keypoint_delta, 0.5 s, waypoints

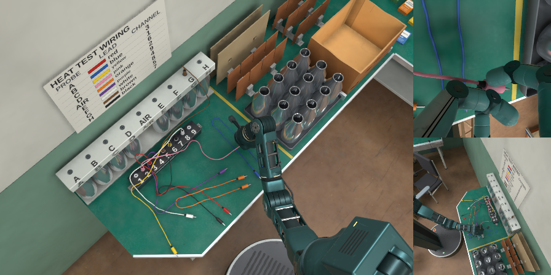R 187 1439 587, 24 95 20, 96 -27 12, 21, tips 0 29 105, 12 7 135, -12 7 135. Base. Camera 1505, 1 92 39, 100 -1 0

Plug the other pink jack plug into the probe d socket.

R463467500390468537361505532t500500500i492495493m508495494 B500500500
